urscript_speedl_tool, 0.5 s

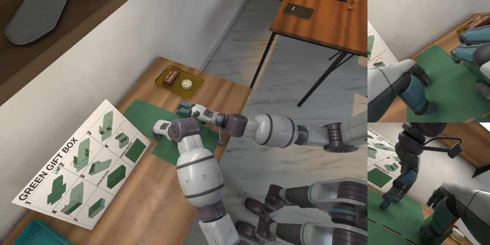R -19 779 478, -63 71 33, -62 -71 33, 60, tips 22 18 154, 30 98 154, 6 98 154. L -107 808 382, 0 100 1, 88 0 -47, 58, tips 23 -19 153, 30 -97 155, 6 -98 154. Base. Camera 830, -3 87 50, 100 3 0

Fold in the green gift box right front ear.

speedl(in_tool([0.000, 0.000, 0.000, 0.00, 0.00, 0.00]), a=5) # right
rq_move(126) # right
set_thumb([-0.002, 0.000, -0.002]) # right
set_index([0.000, 0.000, 0.000]) # right
set_middle([0.000, 0.000, 0.000]) # right
speedl(in_tool([0.000, 0.000, 0.000, 0.00, 0.00, 0.00]), a=5) # left
rq_move(126) # left
set_thumb([-0.002, 0.004, -0.001]) # left
set_index([0.003, -0.002, 0.001]) # left
set_middle([0.000, 0.000, 0.000]) # left
set_base([0.000, 0.000, 0.000])
